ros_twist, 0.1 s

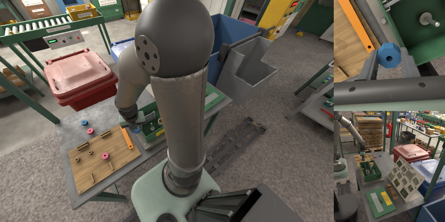R 342 55 133, 0 0 -100, -38 -93 0, 35. Base. Camera -8 107 722, 48 -34 -80, -58 -82 0

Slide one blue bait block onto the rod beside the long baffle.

twist: {linear: {x: 0.041, y: -0.213, z: 0.023}, angular: {x: -0.02, y: 0.02, z: -0.05}}
gripper: {position: 0.032}
cmd_vel: {linear: {x: 0.000, y: 0.000}, angular: {z: 0.00}}
